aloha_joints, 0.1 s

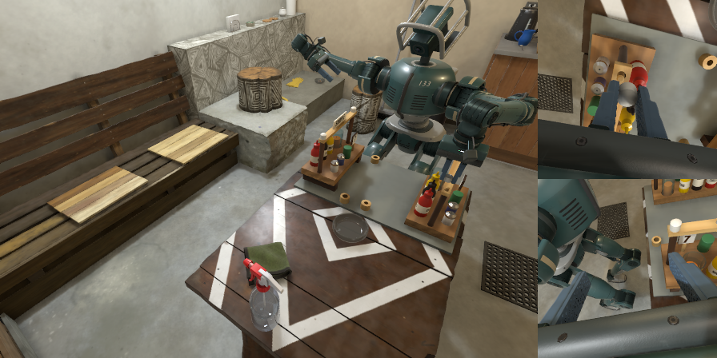R joints 131 76 -105 101 -20 96 -66, 325 -257 340, -25 79 -57, 95 30 0, 92. L joints 113 39 -101 53 -78 104 -156, 568 358 242, -1 0 -100, 18 -98 0, 21. Torso joints 240. Base. Camera 1406 485 784, -52 -58 -63, -73 68 -3
[1.970, 0.685, -1.757, 0.932, -1.358, 1.819, -2.718, 0.19, 2.288, 1.330, -1.828, 1.760, -0.352, 1.676, -1.155, 0.84, 0.240, 0.000, 0.000, 0.000]

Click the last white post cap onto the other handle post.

[1.960, 0.701, -1.759, 0.928, -1.368, 1.809, -2.740, 0.00, 2.287, 1.331, -1.828, 1.761, -0.352, 1.677, -1.155, 0.84, 0.240, 0.000, 0.000, 0.000]
